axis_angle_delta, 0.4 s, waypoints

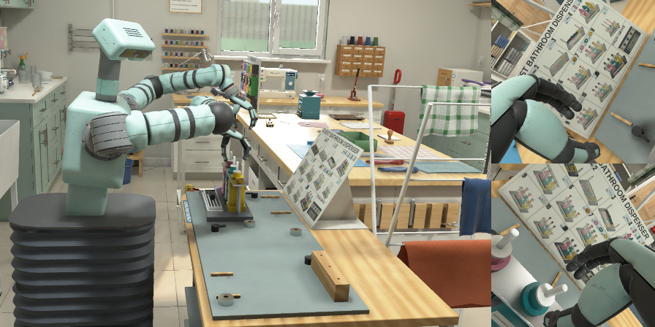R 450 165 192, 8 -9 -99, 100 2 8, 52, tips 12 7 104, 20 71 105, 6 72 105. L 499 318 274, 1 -1 -100, -94 34 -1, 41, tips 13 -13 104, 20 -66 106, 6 -66 105. Base. Camera 156 -1682 631, 17 96 -24, 99 -17 5

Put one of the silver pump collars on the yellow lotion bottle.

right position: 0.9 -7.6 2.0; rotation: 0.10 0.26 0.96 12.2; gripper: 5.2; thumb: 0.0 0.0 0.0; index: 0.0 0.0 0.0; middle: 0.0 -0.1 0.0
left position: 0.0 -0.1 0.0; rotation: 0.33 -0.18 -0.93 0.5; thumb: 0.0 0.0 0.0; index: 0.0 0.0 0.0; middle: 0.0 0.0 0.0
base: 0.0 0.0 0.0
